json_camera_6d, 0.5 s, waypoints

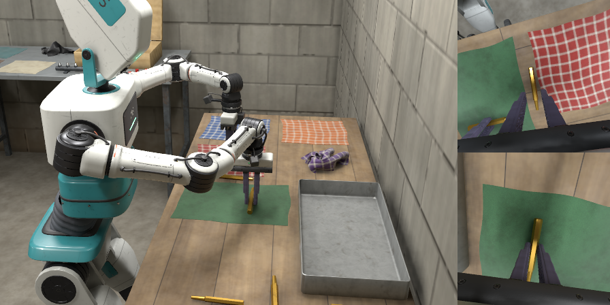R 72 152 1757, 1 87 50, -99 -5 9, 17. L 9 10 1894, 0 91 41, 21 -40 89, 34. Base. Camera 876, 0 -91 -41
{"right": {"position": [0.072, 0.152, 1.757], "rotation": [-0.103, 0.500, -0.860, -0.995, -0.045, 0.092], "gripper": 0.017}, "left": {"position": [0.009, 0.010, 1.894], "rotation": [-0.977, -0.087, 0.194, 0.213, -0.401, 0.891], "gripper": 0.034}, "base": [0.000, 0.000, 0.000]}

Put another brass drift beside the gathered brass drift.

{"right": {"position": [0.072, 0.147, 1.755], "rotation": [-0.102, 0.501, -0.860, -0.995, -0.045, 0.092], "gripper": 0.036}, "left": {"position": [0.008, 0.010, 1.893], "rotation": [-0.977, -0.087, 0.194, 0.213, -0.401, 0.891], "gripper": 0.034}, "base": [0.000, 0.000, 0.000]}
